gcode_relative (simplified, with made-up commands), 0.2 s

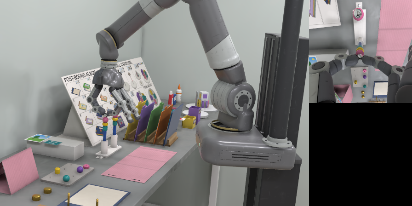R 491 -169 158, 0 0 -100, -91 42 0, 8, tips 0 -17 157, 30 116 164, 0 14 160, -30 115 164. Camera 354 1580 580, -2 -98 -21, -100 1 7

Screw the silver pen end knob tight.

G91 G1 X0.0 Y-0.3 Z-0.9 A0.0 B0.0 C6.2 S8.6
M100 (thumb) 0.0 -2.0 0.3
M100 (middle) 0.0 2.3 0.4
